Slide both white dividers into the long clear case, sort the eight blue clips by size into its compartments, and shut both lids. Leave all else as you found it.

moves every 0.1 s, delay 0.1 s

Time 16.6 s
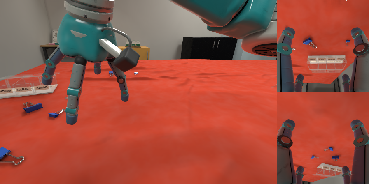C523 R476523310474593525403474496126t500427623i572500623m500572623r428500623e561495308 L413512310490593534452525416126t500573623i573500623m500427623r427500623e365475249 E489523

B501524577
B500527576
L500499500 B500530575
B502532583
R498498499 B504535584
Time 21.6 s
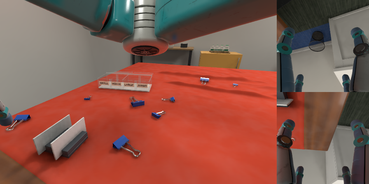C522 R435523284465593508419474447126t500427623i572500623m500572623r428500623e505495327 L381512251473593524503526403126t500573623i573500623m500427623r427500623e376476169 E457522

R503499502500495500500t500509500i491500500m500491500r509500500
R505500506500490500500t500512500i488500500m500488500r512500500
R508502511500485500500t500511500i489500500m500489500r511500500
R512503514500480500500t500508499i490500499m500490499r510500499
R513503516500477500500t500506500i489500500m500489500r511500500
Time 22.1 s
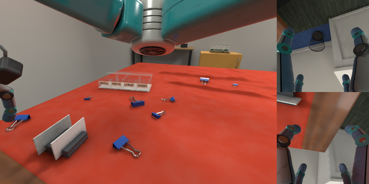C522 R438525288464593502430475433106t500440623i560500624m500560624r440500624e509495330 L381512251473593524503526403126t500573623i573500623m500427623r427500623e376476169 E457522

R514503517500475500500t500505500i489500500m500489500r511500500
R514503518500475500500t500505500i488500500m500488500r512500500
R514504518500475500500t500507500i489500500m500489500r511500500
R513504518500474500500t500508500i488500500m500488500r512500500
R513503518500474500500t500509500i488500500m500488500r512500500
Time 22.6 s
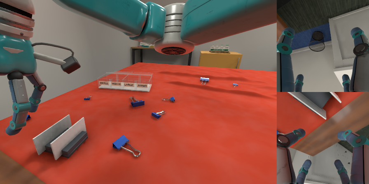C522 R445527297467593485469475408080t500450623i543500623m500543623r457500623e523496338 L381512251473593524503526403126t500573623i573500623m500427623r427500623e376476169 E457522

R514503518500474499500t500508500i488500500m500488500r512500500
R514504518500474500500t500510500i487500500m500487500r513500500 L500498499
R513504518500475500500t500512500i488500500m500488500r512500500
R513503517500475500500t500512500i494500500m500494500r506500500
R513502516500475500500t500513500i496500500m500496500r504500500
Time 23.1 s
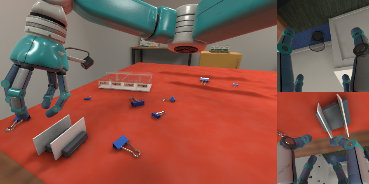C522 R453530307478593471515474405046t500466623i526500624m500526624r474500624e532496342 L381512250473593524503526403126t500573623i573500623m500427623r427500623e376476169 E457522

R512503515500477500500t500503499i494500498m500494498r506500498
R510502512500482500500t500510496i482500493m500482493r517500493
R507501509501486500500t500502499i497500499m500497499r503500499
R505500506501491500500t500509498i492500497m500492497r508500497
R503500503500496500500t500499502i509500503m500509503r492500503
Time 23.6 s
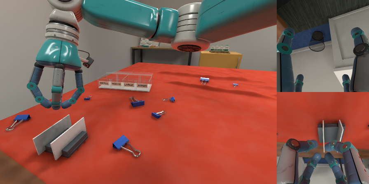C522 R458532314489593466548475416024t500477621i515500620m500515620r485500620e535495343 L381512250473593524503526403126t500573623i573500623m500427623r427500623e376476169 E457522

Rt500500501i502500501m500502501r499500501
R500499500500499500500t500498502i508500503m500508503r492500503
hold
Ri504500501m500504501
R501498499
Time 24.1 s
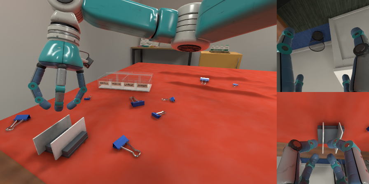C522 R458532314490593465550474417031t500478623i522500623m500522623r478500623e534495343 L381512250473593524503526403126t500573623i573500623m500427623r427500623e376476169 E457522

hold
R500500497
R498504492
R497509486501501500500
R496512482
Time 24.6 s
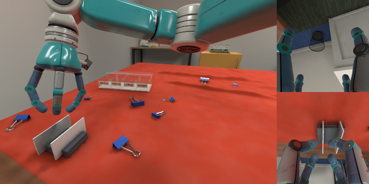C522 R458534312490593466550475417031t500478623i523500623m500522623r478500623e534495343 L381512250473593524503526403126t500573623i573500623m500427623r427500623e376476169 E457522

R496513483500501500500
R498513489
R499512494
R500511497
R501508499
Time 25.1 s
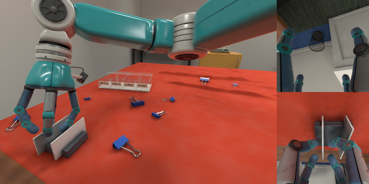C522 R456542306490593466549475416031t500478623i523500623m500523623r478500623e532501340 L381512250473593524503526403126t500573623i573500623m500427623r427500623e376476169 E457522

hold
hold
hold
hold
hold
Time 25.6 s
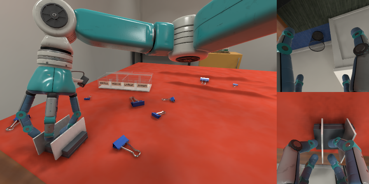C522 R456543306490593466549475416031t500478623i523500623m500523623r478500623e532501340 L381512250473593524503526403126t500573623i573500623m500427623r427500623e376476169 E457522

R501497499
R501497498
hold
hold
Rt500502500i498500500m500499500r502500500
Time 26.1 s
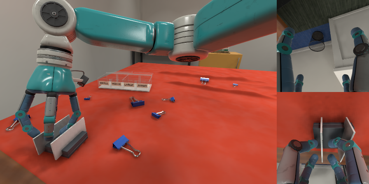C522 R456542306490593466549475416031t500478623i523500623m500523623r478500623e532501340 L381512250473593524503526403126t500573623i573500623m500427623r427500623e376476169 E457522

Rt500505500i495500500m500495500r505500500
Rt500505500r505500500
Rt500505500i495500500m500495500r506500500
Rt500505500i495500500m500495500r506500500
Rt500505500i495500500m500495500r506500500
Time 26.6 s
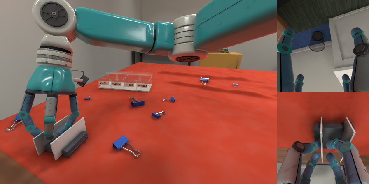C522 R456542306490593466549475416020t500484623i517500623m500518623r483500624e532501340 L381512250473593524503526403126t500573623i573500623m500427623r427500623e376476169 E457522

Rt500505500i495500500m500495500r506500500
Rt500505500i495500500m500495500r506500500
Rt500505500i495500500m500495500r506500500
Rt500506500i494500500m500494500r506500500
Rt500501499i494500499m500498499r507500499
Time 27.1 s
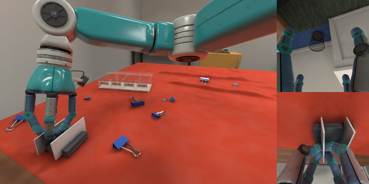C522 R456543306490593466549475416007t500491624i511500624m500511624r491500624e532501340 L381512250473593524503526403126t500573623i573500623m500427623r427500623e376476169 E457522

Rt500504497i494500497m500494497r507500496
Rt500509494i488500492m500487492r514500491
Rt500514492i481500487m500480488r520500486
R501498500t500514492m500480488r520500486
R501492500m500482488
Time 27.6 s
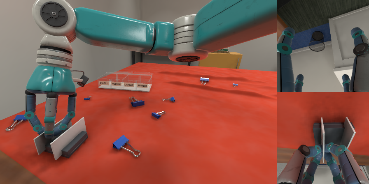C522 R456543306490593466549475416002t500493623i508500623m500509623r493500623e532501340 L381512250473593524503526403126t500573623i573500623m500427623r427500623e376476169 E457522

R501485499
R501480499500501500500
R501479499500502500500m500483489
R501478500500507500500
R501478501500514501500
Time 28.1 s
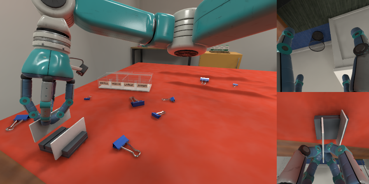C522 R457534306489593466546475415002t500493623i508500623m500508622r493500623e532498341 L381512250473593524503526403126t500573623i573500623m500427623r427500623e376476169 E457522

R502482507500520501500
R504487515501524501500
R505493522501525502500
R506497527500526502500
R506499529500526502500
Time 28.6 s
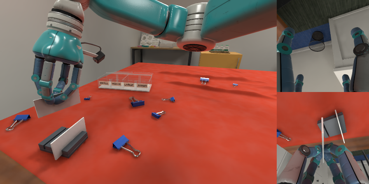C522 R458527314474593475508476403002t500493623i508500623m500508622r493500623e539495344 L381512250473593524503526403126t500573623i573500623m500427623r427500623e376476169 E457522

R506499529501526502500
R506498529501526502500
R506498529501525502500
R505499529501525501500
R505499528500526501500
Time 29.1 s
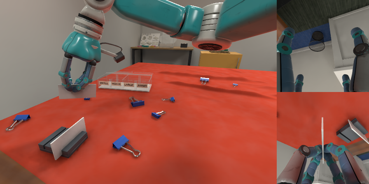C522 R460527331462592492462477410001t500493623i508500622m500508622r493500623e550494346 L381512250473593524503526403126t500573623i573500623m500427623r427500623e376476169 E457522

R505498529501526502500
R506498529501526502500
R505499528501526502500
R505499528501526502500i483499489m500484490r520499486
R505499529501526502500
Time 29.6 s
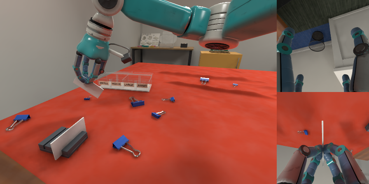C522 R463528347461591512424475439001t500493623i508500622m500508622r493500623e555494346 L381512250473593524503526403126t500573623i573500623m500427623r427500623e376476169 E457522

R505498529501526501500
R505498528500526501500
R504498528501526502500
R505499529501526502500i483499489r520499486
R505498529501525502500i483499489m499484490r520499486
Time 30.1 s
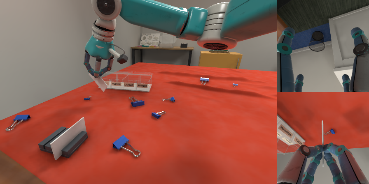C522 R466527364469590531405473483001t500493623i508500622m500508622r494500623e554494346 L381512250473593524503526403126t500573623i573500623m500427623r427500623e376476169 E457522

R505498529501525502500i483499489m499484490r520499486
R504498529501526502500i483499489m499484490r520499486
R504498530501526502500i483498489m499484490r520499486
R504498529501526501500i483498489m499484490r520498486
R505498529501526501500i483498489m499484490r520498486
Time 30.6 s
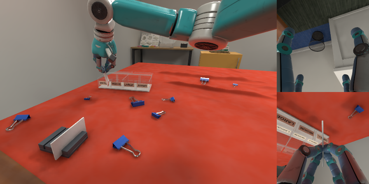C522 R468528381485589543409470530001t500493623i508500622m500508622r494500623e548494346 L381512250473593524503526403126t500573623i573500623m500427623r427500623e376476169 E457522

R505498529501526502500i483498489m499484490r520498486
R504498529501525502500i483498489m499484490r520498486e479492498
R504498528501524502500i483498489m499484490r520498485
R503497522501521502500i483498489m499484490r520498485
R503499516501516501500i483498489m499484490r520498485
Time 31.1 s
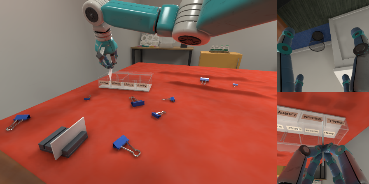C522 R471527397504588546434468568001t500493623i508500622m500508622r493500623e536490345 L381512250473593524503526403126t500573623i573500623m500427623r427500623e376476169 E457522

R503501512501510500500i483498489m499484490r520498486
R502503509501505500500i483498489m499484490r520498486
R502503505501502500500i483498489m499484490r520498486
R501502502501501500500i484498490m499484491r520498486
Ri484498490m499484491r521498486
